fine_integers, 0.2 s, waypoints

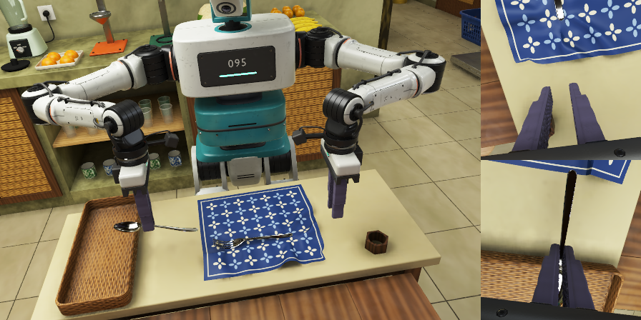R 472 -244 101, 9 -1 -100, 99 8 9, 6. L 472 185 88, 0 0 -100, -100 -1 0, 24. Base. Camera 1141 -35 694, -83 2 -55, 7 99 -8
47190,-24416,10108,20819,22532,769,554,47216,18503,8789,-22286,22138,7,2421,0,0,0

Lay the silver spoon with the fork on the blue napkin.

47092,-19167,10033,21003,22710,749,0,47228,18529,8748,-22294,22138,-5,2421,-18,3,1
